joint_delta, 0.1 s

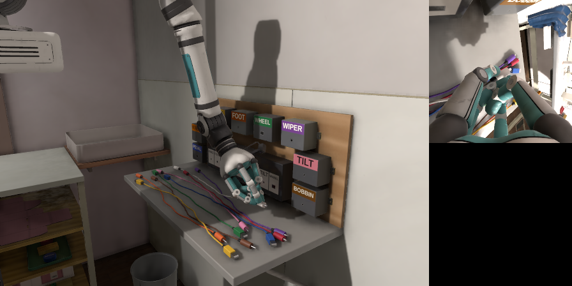R joints 10 76 90 82 -37 57, 584 -241 70, 17 -64 -75, -91 -40 14, 12, tips 0 -14 150, -20 6 99, 9 13 147, -5 10 146, 9 3 130. Torso joints 970. Base. Camera 85 -833 415, 51 83 -24, 85 -53 -2

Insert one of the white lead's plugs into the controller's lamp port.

R491440588385505543488t500507496i500500500m500500500r503491495l500500500 B500500500
